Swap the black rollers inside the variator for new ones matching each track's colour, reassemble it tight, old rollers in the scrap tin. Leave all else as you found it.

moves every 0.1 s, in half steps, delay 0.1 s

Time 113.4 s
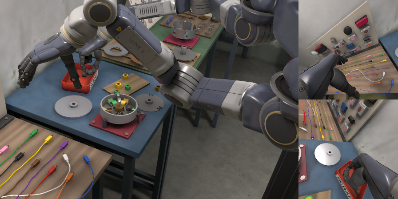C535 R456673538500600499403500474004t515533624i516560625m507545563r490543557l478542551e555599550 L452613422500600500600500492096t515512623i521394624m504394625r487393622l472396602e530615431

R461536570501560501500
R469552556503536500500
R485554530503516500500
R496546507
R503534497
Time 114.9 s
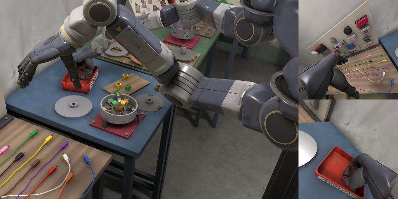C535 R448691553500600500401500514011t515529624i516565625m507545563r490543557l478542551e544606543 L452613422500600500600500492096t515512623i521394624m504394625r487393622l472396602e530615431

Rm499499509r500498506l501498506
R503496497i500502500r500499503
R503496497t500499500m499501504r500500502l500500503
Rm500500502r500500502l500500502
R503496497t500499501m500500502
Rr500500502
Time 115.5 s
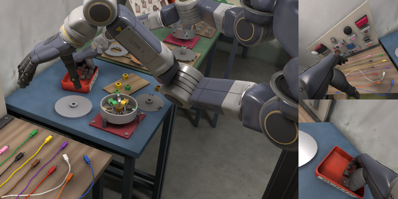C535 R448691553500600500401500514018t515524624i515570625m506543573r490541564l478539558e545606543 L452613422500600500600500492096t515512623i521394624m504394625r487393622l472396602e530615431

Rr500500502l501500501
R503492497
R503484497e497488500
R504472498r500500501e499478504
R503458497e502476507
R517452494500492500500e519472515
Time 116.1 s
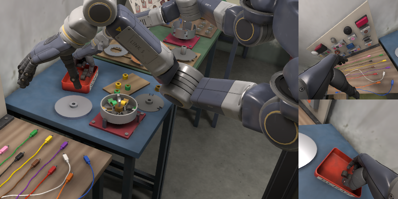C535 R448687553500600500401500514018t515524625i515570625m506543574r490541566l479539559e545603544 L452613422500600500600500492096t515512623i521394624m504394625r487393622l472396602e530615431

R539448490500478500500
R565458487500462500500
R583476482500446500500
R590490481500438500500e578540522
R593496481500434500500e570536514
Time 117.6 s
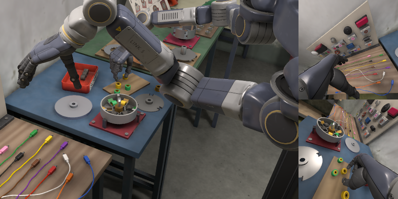C535 R487683545500600500426500432018t515524625i515570625m506543574r490541566l479539559e578611553 L452613422500600500600500492096t515512623i521394624m504394625r487393622l472396602e530615431

hold
R503504500
R503516500
R501520499
R501518499
R498512496
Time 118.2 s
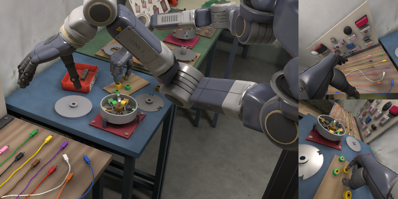C535 R488687546500600499426500433018t515524625i515570625m506543574r490541566l479539559e577613552 L452613422500600500600500492096t515512623i521394624m504394625r487393622l472396602e530615431

R496510493
R493510490
R491512489e484498499
R491510489
R491508489
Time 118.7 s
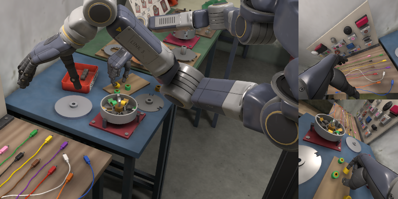C535 R485688544499600499426499433019t515524625i515571625m506543574r490541566l479539559e575614552 L452613422500600500600500492096t515512623i521394624m504394625r487393622l472396602e530615431

R490506485
R488502483i500497501
R490498485
R494498492i500499500
hold
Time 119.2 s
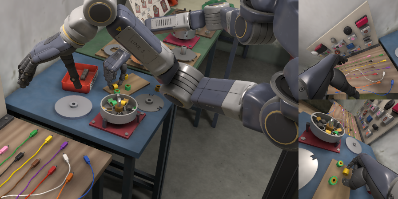C535 R482690540500600500426500432018t515524625i515570626m506543574r490541566l479539559e572615551 L452613422500600500600500492096t515512623i521394624m504394625r487393622l472396602e530615431

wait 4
R501498499
hold
hold
R501498493501504501500t500502500i500499500
R500498489501506501500t500506499i500494499m500500499r500500499
R501498493500504500500t500504500i500496500m500501500r500499500
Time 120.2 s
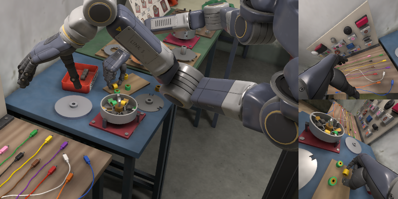C535 R481690540500600500425500433017t515524625i515569626m506543574r490541566l479539559e572615551 L452613422500600500600500492096t515512623i521394624m504394625r487393622l472396602e530615431

Rt500505500i500495500m500500501
Rt500504500i500496500m500500501r500500501
Rt500505500i500495500
Rt500504499i500496499m500500499r500501500
Rt501508498i501492498m500500497r500500497l500500498
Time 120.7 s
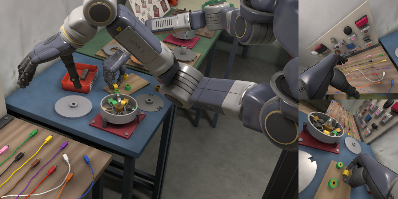C535 R481690540500600500424500435007t515531625i515562625m506543575r490540566l479539559e572614551 L452613422500600500600500492096t515512623i521394624m504394625r487393622l472396602e530615431

Rt501511496i502489496
Rm500500497r500500497l501500497
R501494499t501511497i502489497m500500497r500500497
R501490499m500500497r500500497l501501498
R503486497i501490497m500500497r500500497l500500498
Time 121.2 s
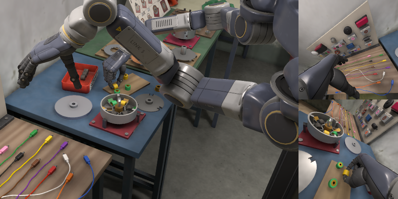C535 R481690540500600500424500435004t515533624i516560625m506544571r490540563l479539556e572614551 L452613422500600500600500492096t515512623i521394624m504394625r487393622l472396602e530615431

R503486497m500500497r500500497l500500498
R501490499
Rt500509497i501491497m500500497r500501497l500501498
Rm500500497l500501498
Rt500508498i501492498m500500497
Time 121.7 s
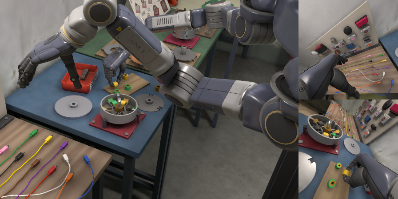C535 R481687540500600500424500435004t515533624i516560625m506544566r490540559l479540554e572613552 L452613422500600500600500492096t515512623i521394624m504394625r487393622l472396602e530615431

R503496497t501509497i501491497m500501498r499501499l500501498
R503486497t502511497i502490497m500501498
R503472494501498499500t502510497r500501499
R501454476501490499500t501510497r500501499e490470507
R499442452500476500500e483464506
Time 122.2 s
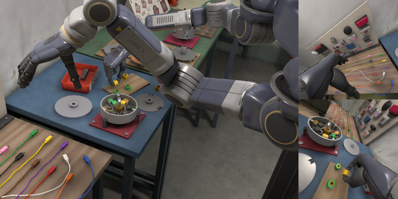C535 R481685539500600500425500434005t515533624i516560625m506545563r490542557l478541551e573612552 L452613422500600500600500492096t515512623i521394624m504394625r487393622l472396602e530615431

R499446425500456500500e467474499
R500458404500438500500e446490490
R500466395500430500500e433492483
R499470394500430500500e424490478
R499472394500430500500e420490471
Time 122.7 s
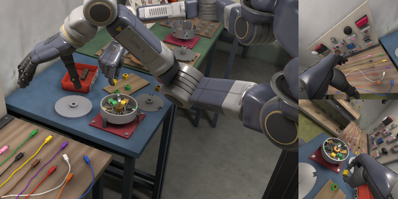C535 R481672519500600501461501408005t515533624i516560625m506545562r490542556l478541551e563605551 L452613422500600500600500492096t515512623i521394624m504394625r487393622l472396602e530615431

R499478397499434499500e417496463
R499500411499452499500e433504464
R501524429500472500500e454514470
R502534460500486500500
R504532487
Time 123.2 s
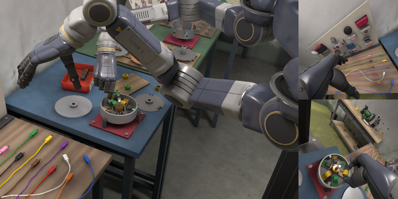C535 R480671494500600501511501401005t515533624i516560625m506545562r490542556l478542551e545605543 L452613422500600500600500492096t515512623i521394624m504394625r487393622l472396602e530615431

R503522500
R503514500
hold
hold
hold
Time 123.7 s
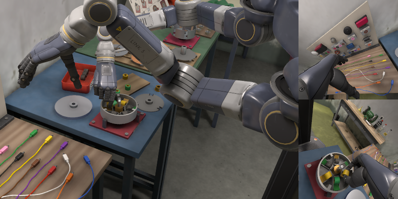C535 R480677492500600500513500401005t515533624i516560625m506545562r490542556l478542551e543609542 L452613422500600500600500492096t515512623i521394624m504394625r487393622l472396602e530615431

hold
R500504500
R499510499500502500500
R500516497
R503518497
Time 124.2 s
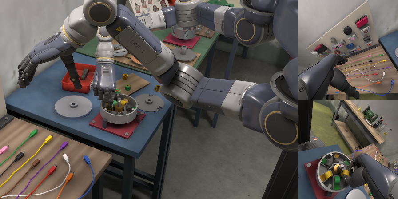C535 R480678493500600500512500401005t515533624i516560625m506545562r490542556l478542551e543609541 L452613422500600500600500492096t515512623i521394624m504394625r487393622l472396602e530615431

R503514497
R501512499501500501500t502509498r500501500
R501506499
hold
hold
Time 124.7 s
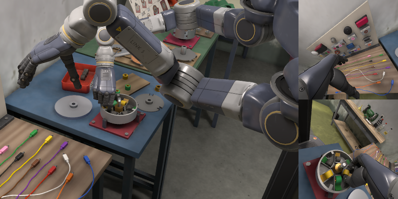C535 R480681492500600500512500401005t515533624i516561625m506545562r490543556l478542551e543611541 L452613422500600500600500492096t515512623i521394624m504394625r487393622l472396602e530615431

R503500500t501505499i500494499
Rt500500499i500499500
R501498499t500498500i500501500
R501496499t500497500i500503500
R501488499t500497500i500504500e499490501
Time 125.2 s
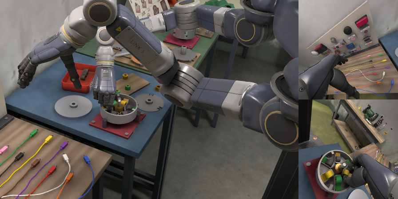C535 R480681492500600500512500401007t515531624i516562626m506545562r490543556l478542551e543611541 L452613422500600500600500492096t515512623i521394624m504394625r487393622l472396602e530615431

R501480499t500497500i500504500e497484503
R503468497m500499503r500498502l500499501e499482504
R510460498499500501500t500498500m500499506r500497504l500499503e507482510
R538458503499500507500m500500507r500498507l501498506e543480530
R569464505499500513500i499501500m500500503l500500504e575488543
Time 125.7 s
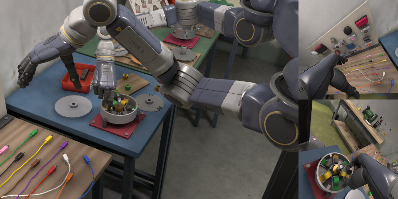C535 R480675492499600500512500401012t515528624i516566626m506544565r490541558l478541552e544607543 L452613422500600500600500492096t515512623i521394624m504394625r487393622l472396602e530615431

R579492509499498516500m500498504r500500504l500500502e589504540
R572522508498498514500m500499504r500500502l500500502e576520525
R542534502r500500502e541522509
R514534497r500500502
R501528496m500501502l500500502
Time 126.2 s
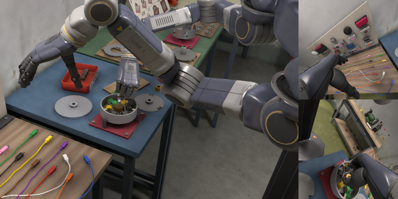C535 R497675495488599499512500401013t515527624i515567626m507543572r490540565l478540557e564608551 L452613422500600500600500492096t515512623i521394624m504394625r487393622l472396602e530615431

R500520497
R501512499
R504506498t500502501i500498500l501499501
R503506497t500503500i500494499l501499500
R501506499t500501500i500498499
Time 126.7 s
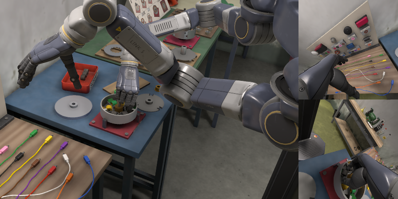C535 R497680494489599499512500401013t515527624i515567626m507544574r490540566l478539559e564611550 L452613422500600500600500492096t515512623i521394624m504394625r487393622l472396602e530615431

hold
hold
Rt500503501i500498501
hold
Rt500504500i500496500
Rt501506499i501495499
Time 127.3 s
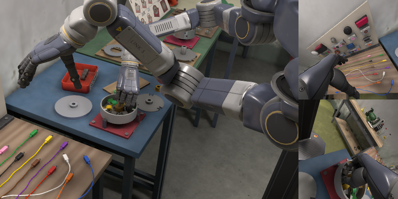C535 R497681495488599499512500401009t515530625i515563626m507544574r490540566l479539559e564612550 L452613422500600500600500492096t515512623i521394624m504394625r487393622l472396602e530615431

Rt500509498i501491498m500500497r500500498l500501498
R501496499r500500497l500500497
R501492499i501492498m500500497
R501486499t501508498m500500497r500500497l501500498
R501484499t501505499i501495499m500500497r500500497l501501498
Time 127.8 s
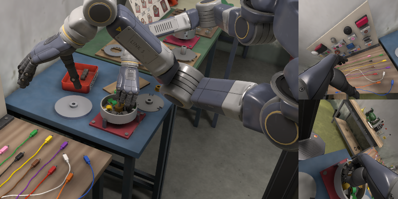C535 R497681494489599499512500401005t515533625i515561626m507544571r490540563l479539557e564612550 L452613422500600500600500492096t515512623i521394624m504394625r487393622l472396602e530615431

R503488497m500500497r500501498l500501498
Rt501504499
Ri500496499m499500500l500500501
Rt500503499i500497499m500500501r500500501
R501496499m500500502r500500502l500500502
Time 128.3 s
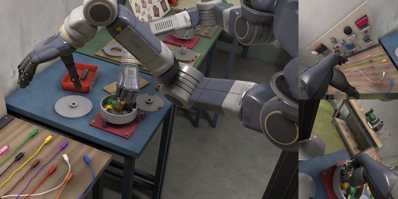C535 R497679494489599499512500401005t515532625i516561626m507544568r490541561l479540555e564611551 L452613422500600500600500492096t515512623i521394624m504394625r487393622l472396602e530615431

R501490499t500503499i500498499m500500502
R501480499m500500502r500500502l500500502e497486503
R501468499t500502499m500500502e496478504
R499458501500502500500e499480504
R482446519500514500500t501504499i501495499e504474507
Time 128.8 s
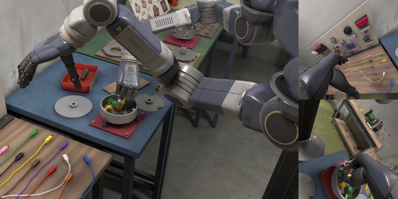C535 R497675494489599499512500401006t515532625i515562626m507544571r490541563l478540557e564608551 L452613422500600500600500492096t515512623i521394624m504394625r487393622l472396602e530615431

R461442541500532497500t501506499i501494499m500500499r500500499l500500499e502466507
R444464560500554497500m500500498r500500498l500500498e506476506
R433490571498574496500m500500497e510490504
R431508575498582496500t500505499r499501498e509496503
R431518575498584496500e497496500
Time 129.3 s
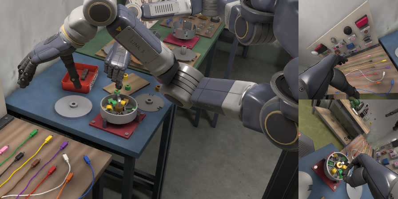C535 R485664507491600502473500404005t515532625i516561626m507544570r491541562l478540556e566602553 L452613422500600500600500492096t515512623i521394624m504394625r487393622l472396602e530615431

R431520575498586496500l501500499e490488499
R431520575498586496500t500504499i500496499l501500500e479480496
R431520575497586497500i500497499m500500501r500500501e466476492
R431520575497586500500t500503499l500500501e456470488
R431522575497584500500m500500502r500499502l500500501e441468480
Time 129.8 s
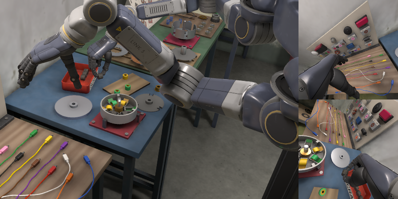C535 R466670529499600503412501452005t515532625i515561626m507544569r490541561l479540555e562598552 L452613422500600500600500492096t515512623i521394624m504394625r487393622l472396602e530615431

R431528573497578500500i500497499l500500501e427474469
R439542564499558501500i500498499m500500502l501500501
R452556551500536503500t500502499r500500501
R475560529500518500500t500503499
R495550509t501506499i501494499
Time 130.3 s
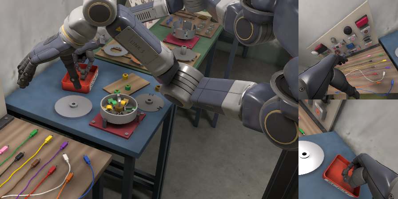C535 R448680547500600499401500511006t515532624i515562626m507544571r490540563l479540557e546597545 L452613422500600500600500492096t515512623i521394624m504394625r487393622l472396602e531615431

R503538497t501510498i502490497m500500497r500501498l500500498
R504526496t500507499i501492498r500500497
R504516496t500505499i500495499m500500497r500500497l500500498
R501510496t500504499i500496499r500500499
R501504499t500502500i500499500m500500501r500500501l500500501
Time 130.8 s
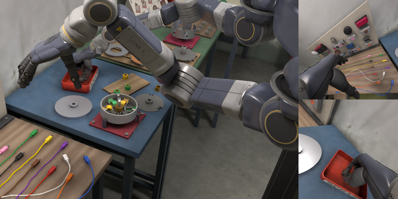C535 R447690548500600499401500514005t515532625i515561626m507544569r490541561l479540555e544605543 L452613422500600500600500492096t515512623i521394624m504394625r487393622l472396602e531615431

R503502497t501500500i500501500
Rt500498500i500502500
Rt500497500i500503500
Rt500496500i500504500
Rt500493500i500507500m500500502r500500502l501500501
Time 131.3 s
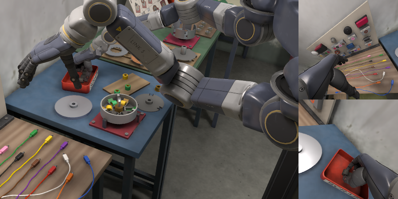C535 R447691548500600500401500514008t515530625i515563626m507544570r490541562l478540556e544606543 L452613422500600500600500492096t515512623i521394624m504394625r487393622l472396602e531615431

Rm499499503l500500502
Rt500497499m499499503r500500502
Rm500500502r500500502l500500502
Rm500500502
Rr500500502
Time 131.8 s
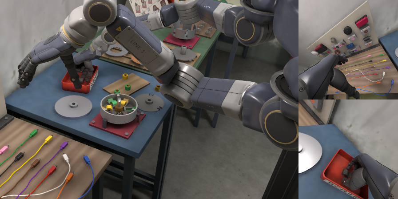C535 R447691548500600500401500514017t515524624i516570626m506543573r490541564l478540558e544606543 L452613422500600500600500492096t515512623i521394624m504394625r487393622l472396602e531615431

R503496497l501499501
R503488497
R503480497e496482502
R503466497
R506454497
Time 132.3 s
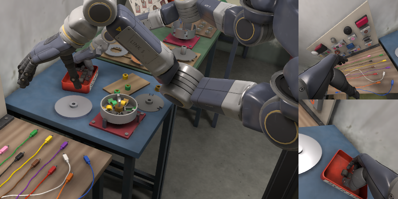C535 R447689548500600500401500514017t515524624i515570626m506543574r490541566l479539560e544603543 L452613422500600500600500492096t515512623i521394624m504394625r487393622l472396602e530615431

R530446495501494501500
R562444490500488500500
R593460489500480500500e580462540
R613480486500474500500
R621494483500470500500
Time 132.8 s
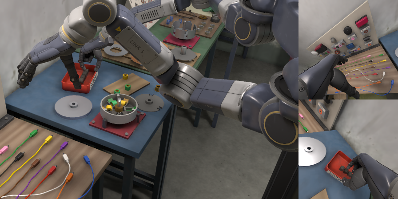C535 R459677547500600501400500505017t515524624i515570626m506543574r490541566l479539560e556592551 L452613422500600500600500492096t515512623i521394624m504394625r487393622l472396602e530615431

R620498481499468499500e611516522
R617502481499470499500e612520513
R611508481500472500500e605528503
R586522485500480500500e578534496
R555534491499490499500e544532495
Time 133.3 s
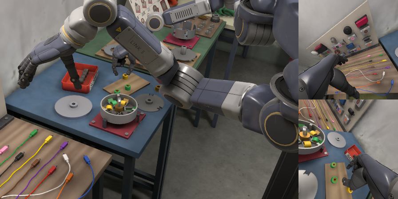C535 R491677543500600501402500478017t515524624i515570626m506543574r490541566l479539560e587594556 L452613422500600500600500492096t515512623i521394624m504394625r487393622l472396602e530615431

R527534495499496499500e514526497
R508518497
R501506499
R501500499
R503498497
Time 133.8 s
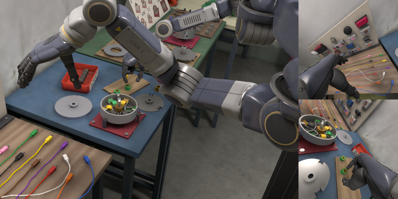C535 R498684542500600500404500473017t515524624i515570626m506543574r490541566l479539560e593599555 L451613422500600500600500492096t515512623i521394624m504394625r487393622l472396602e530615431

hold
R501500499
R501510499
R503520500
R503520500
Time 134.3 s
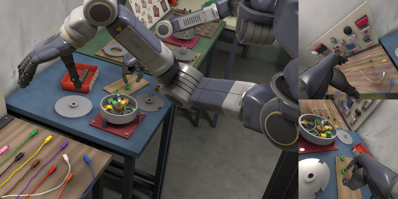C535 R498685542500600500404500473017t515524624i515570626m506543574r490541566l479539560e593600555 L452613422500600500600500492096t515512623i521394624m504394625r487393622l472396602e530615431

R501516499
R498512496
R493512496i499501500
R489514495i499502500
R487516496i499503500
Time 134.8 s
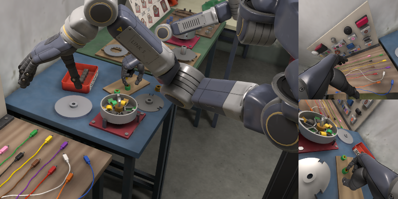C535 R497687542499600500404499474016t515524624i516568625m506543574r490541566l479539560e592603555 L452613422500600500600500492096t515512623i521394624m504394625r487393622l472396602e530615431

R487512496
R488510492i500498500
R486504492
R481498491i500497500e472498501
R487496493e480496501
